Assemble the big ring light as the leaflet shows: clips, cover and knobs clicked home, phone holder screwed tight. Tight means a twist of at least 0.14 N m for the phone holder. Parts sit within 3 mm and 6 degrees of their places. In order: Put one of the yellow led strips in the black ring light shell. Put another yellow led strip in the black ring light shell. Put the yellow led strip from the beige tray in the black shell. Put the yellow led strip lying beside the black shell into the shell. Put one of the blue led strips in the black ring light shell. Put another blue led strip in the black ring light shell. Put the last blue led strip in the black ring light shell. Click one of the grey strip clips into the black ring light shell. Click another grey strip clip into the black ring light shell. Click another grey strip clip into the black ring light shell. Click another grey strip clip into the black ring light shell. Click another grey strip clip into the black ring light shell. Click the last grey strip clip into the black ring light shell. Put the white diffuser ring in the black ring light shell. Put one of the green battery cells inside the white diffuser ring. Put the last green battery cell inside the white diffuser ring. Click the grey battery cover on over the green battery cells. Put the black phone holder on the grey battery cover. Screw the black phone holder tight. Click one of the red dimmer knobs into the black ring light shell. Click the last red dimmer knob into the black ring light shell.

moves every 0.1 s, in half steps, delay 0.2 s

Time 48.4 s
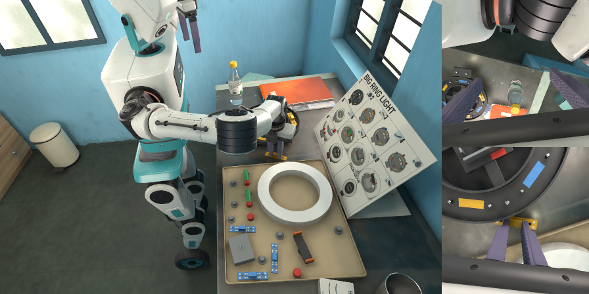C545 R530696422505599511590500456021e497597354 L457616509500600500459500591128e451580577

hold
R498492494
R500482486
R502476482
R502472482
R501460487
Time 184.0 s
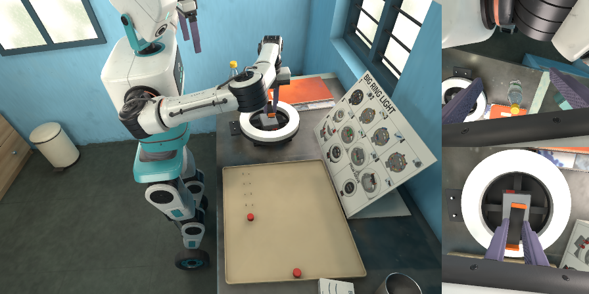C545 R529668458500600499600500502025e506595387 L457616509500600500459500591128e451580577

hold
R499500498
R499502498
R499510498
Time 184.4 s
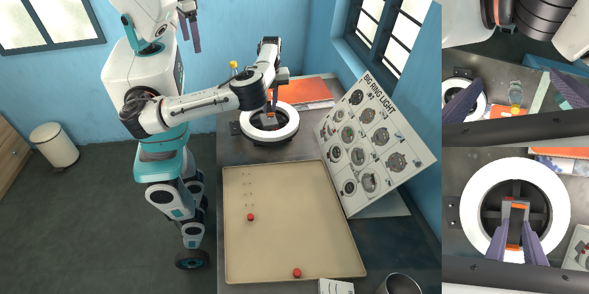C545 R529670460500600500600500501025e506596389 L457616509500600500459500591128e451580577

R499518498
R499520498
R500518500
R500510500
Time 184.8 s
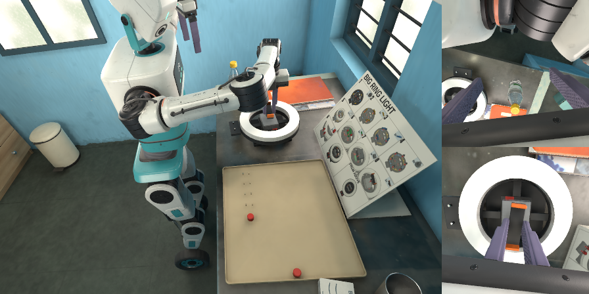C545 R529672460500600500600500501025e506597389 L457616509500600500459500591128e451580577

R500504500
hold
hold
R500500500500502500514
R500500500500502500508
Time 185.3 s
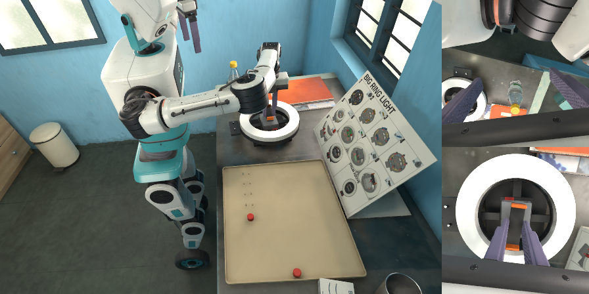C545 R529674460500600500600500501025e506598389 L457616509500600500459500591128e451580577

hold
hold
R500500500500502500500
R500502500500514500500
